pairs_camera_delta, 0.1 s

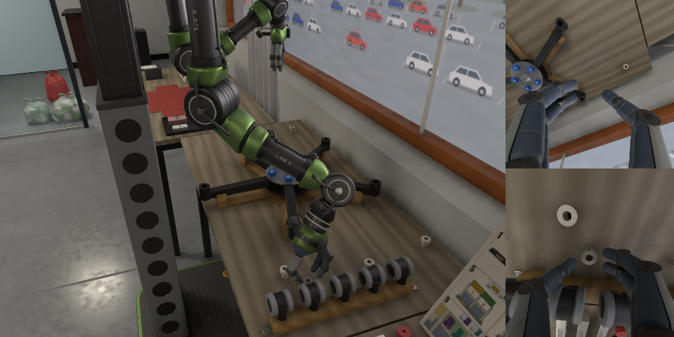R 137 260 921, 3 86 51, 84 -30 45, 37, tips 0 -28 145, 12 27 147, -12 26 146. L 99 -391 1420, 3 86 50, 30 -49 82, 36, tips 0 27 145, 12 -25 146, -12 -26 146. Base. Camera 740, -3 -86 -50

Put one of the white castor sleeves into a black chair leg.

R: position x=+0 y=+13 z=+7 rotation rx=+0.0 ry=+0.0 rz=-0.1 grip=-1 thumb thumb_x=+0 thumb_y=+0 thumb_z=+0 index index_x=+0 index_y=+0 index_z=+0 middle middle_x=+0 middle_y=+0 middle_z=+0 | L: position x=+0 y=+0 z=+0 thumb thumb_x=+0 thumb_y=+0 thumb_z=+0 index index_x=+0 index_y=+0 index_z=+0 middle middle_x=+0 middle_y=+0 middle_z=+0
